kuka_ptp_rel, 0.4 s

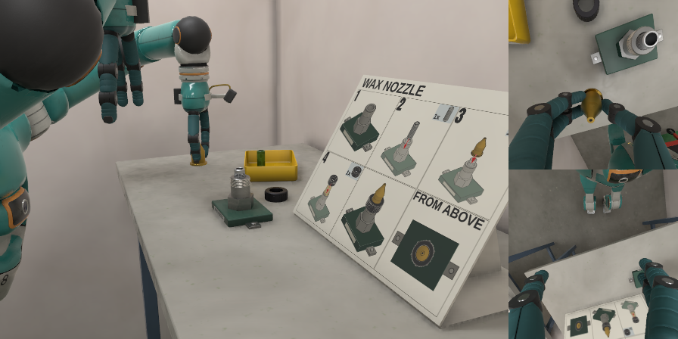R joints 139 57 -52 107 127 -115 4, 361 -89 259, 0 0 -100, 0 100 0, 126, tips 0 -75 146, 12 74 147, -12 74 147. L joints 132 85 -80 116 113 -95 145, 445 233 111, -1 0 -100, -10 -99 0, 20, tips 0 18 145, 12 -19 146, -12 -19 146. Torso joints 348. Base. Camera 491 -750 342, 7 96 -27, 100 -8 -2

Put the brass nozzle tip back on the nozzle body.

R: PTP_REL {A1 0.21, A2 -0.05, A3 0.04, A4 -0.10, A5 0.10, A6 -0.11, A7 0.09}
L: PTP_REL {A1 3.52, A2 -13.32, A3 -2.20, A4 -14.96, A5 -0.30, A6 -1.42, A7 -1.07}
L: GRIP(5.4)
SET_torso({t1 -0.9})
